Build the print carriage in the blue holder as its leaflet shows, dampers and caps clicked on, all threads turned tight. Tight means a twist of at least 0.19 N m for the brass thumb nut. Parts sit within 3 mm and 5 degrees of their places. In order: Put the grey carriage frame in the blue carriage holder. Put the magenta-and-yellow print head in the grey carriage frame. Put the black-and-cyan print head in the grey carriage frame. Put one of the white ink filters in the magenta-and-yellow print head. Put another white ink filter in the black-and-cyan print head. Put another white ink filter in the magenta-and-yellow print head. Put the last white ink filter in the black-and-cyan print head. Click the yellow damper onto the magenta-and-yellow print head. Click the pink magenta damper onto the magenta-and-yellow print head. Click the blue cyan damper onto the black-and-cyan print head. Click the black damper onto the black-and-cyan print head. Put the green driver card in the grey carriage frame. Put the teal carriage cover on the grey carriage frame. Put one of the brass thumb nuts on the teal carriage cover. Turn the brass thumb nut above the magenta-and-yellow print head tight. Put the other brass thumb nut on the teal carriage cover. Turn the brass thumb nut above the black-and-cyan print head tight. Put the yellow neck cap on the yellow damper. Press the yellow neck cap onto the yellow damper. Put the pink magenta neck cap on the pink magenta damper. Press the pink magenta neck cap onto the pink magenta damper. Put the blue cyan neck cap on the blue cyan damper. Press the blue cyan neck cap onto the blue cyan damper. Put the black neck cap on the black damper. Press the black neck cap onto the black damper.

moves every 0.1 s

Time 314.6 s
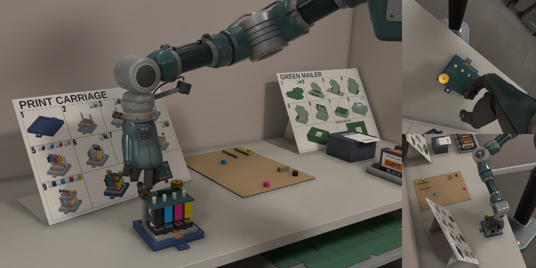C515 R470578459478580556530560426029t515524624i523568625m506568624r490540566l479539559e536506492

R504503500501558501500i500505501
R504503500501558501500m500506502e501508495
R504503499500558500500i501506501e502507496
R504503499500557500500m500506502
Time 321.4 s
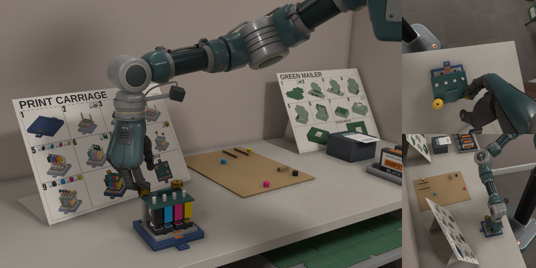C515 R472578459525580554466560427029t515524624i524568625m506568625r490540566l479539559e537510489

R504503498501558500500m500507502e505507499
R504503497500558500500i501507501e507510499
R504504497500558500500i501507501e509511500
R503504497500558499500i501507501
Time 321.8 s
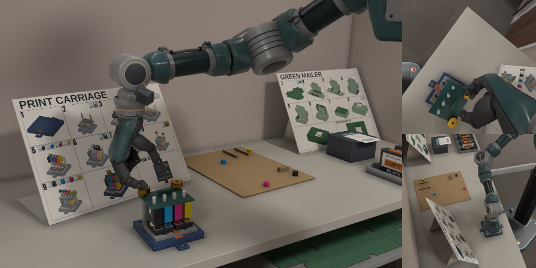C515 R474578457556581518423559476030t515524624i524569625m506569625r490540566l479539559e539513490

R503504497500557499500m500506502
R503504496501557499500i501507501
R502505496501558499500m500506502
R502505496500558499500
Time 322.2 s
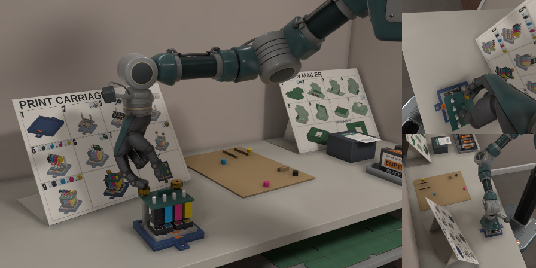C515 R474578455551581471430559539031t515524624i524569625m506570625r490540566l479539559e545518489

R501505496499558499500e514515497
R501505497499557499500
R501505497500557499500m501506502
R500505497500558499500
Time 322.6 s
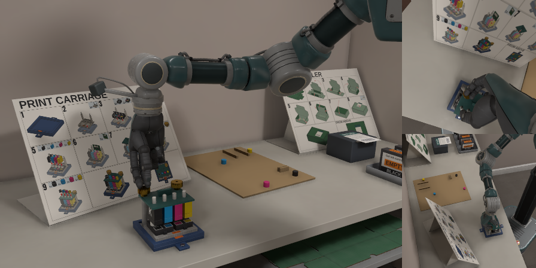C515 R472578453513580442480559578031t515524624i524570625m506570625r490540566l479539559e550525487

R500505497499558499500
R500505498499558499500
R500506498499557499500e507517478
R500506499499557499500e505516477
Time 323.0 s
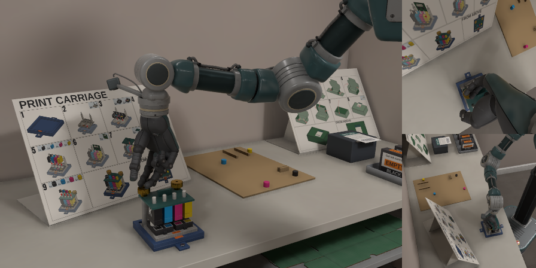C515 R469577454466580450544560567031t515524624i524570625m506570625r490540566l479539559e554532480

R500506499499554500500e504515475
R500506499500535500500
R501506498500515500500i500507502
Rm500507503
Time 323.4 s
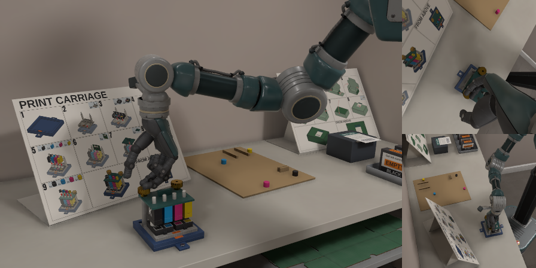C515 R468577455446580473571560537031t515524624i524569625m506569625r490540566l479539559e554536473

hold
R501505498
R501500497
R501495497499497499500
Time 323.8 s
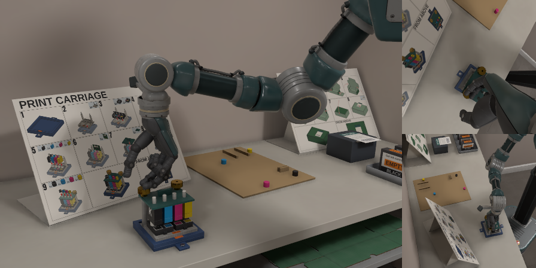C515 R468577455446580473571560537033t515524624i524571627m506572627r490540566l479539559e554536473

R502495497499478499500i500507500
R503497498500457500500m500503500
R503499499500446501500i500498499m500496498e497483527
R502499498500444500500i500494499m500494498
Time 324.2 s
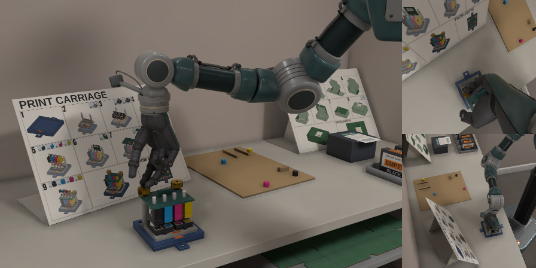C515 R470576453472580447536560571036t515523624i524575626m507574627r490540566l479539559e554532480

R502500498500444500500i500494499m500495498
R502500497500444500500
R503499499500444500500
R503499499500444500500i500499500e486481513
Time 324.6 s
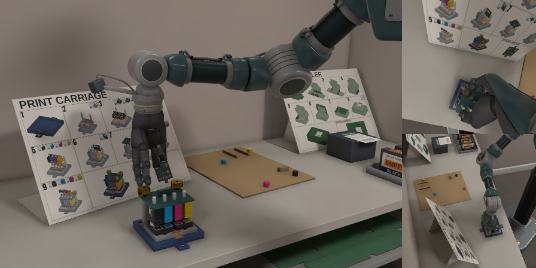C515 R472576453520580443473560575032t515523624i524570625m506570625r490540566l479539559e550525487

R503499500500444500500
R503500501500444500500
R502499500500443500500
R502499500500443500500
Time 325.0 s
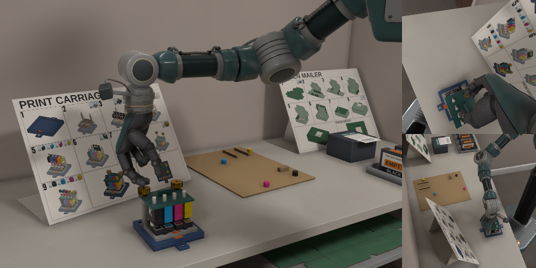C515 R475576455555580477426560531031t515524624i524570625m506570625r490540566l479539559e544518490

R501499501500444500500
R501500501500444500500e487486499
R500500501500444500500
R500500501500444500500
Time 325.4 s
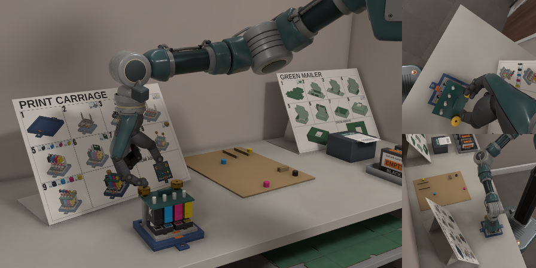C515 R475576458555580525427560467031t515524624i524570625m506570625r490540566l479539559e539512490

R500500501500444500500
R499499501500444500500
R498499500500444500500
R498500500500444500500e495490504
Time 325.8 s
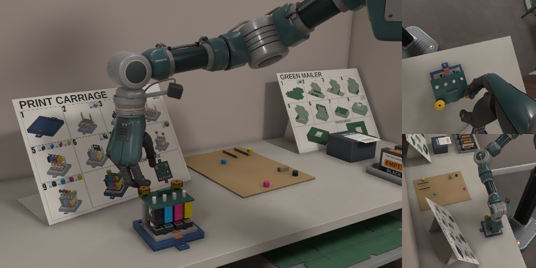C515 R473576460520580557474560425031t515524624i524570625m506570625r490540566l479539559e537509490

R499500499500444500500
R498500499500444500500
R498500498500444500500
R498500498500444500500
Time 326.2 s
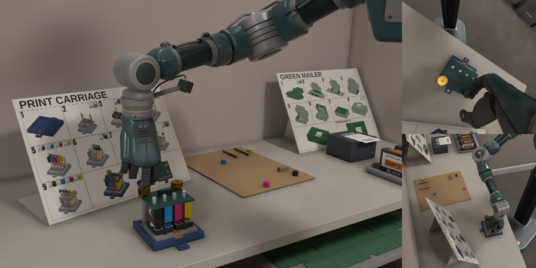C515 R470576459471580553538561430031t515524624i524570625m506570625r490540566l479539559e536505493

R499500498500444499500
R499500498500444499500e501488509
R499499496500444500500
R499500497500447500500
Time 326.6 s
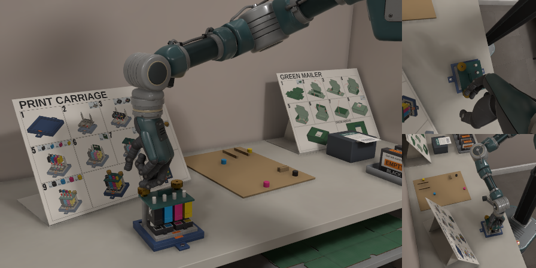C515 R468577457441580515577561479031t515524624i524570625m506570625r490540566l479539559e538501497

R500504497500466499500
R500508498500491500500
R500506499500521500500
R501503500501544500500
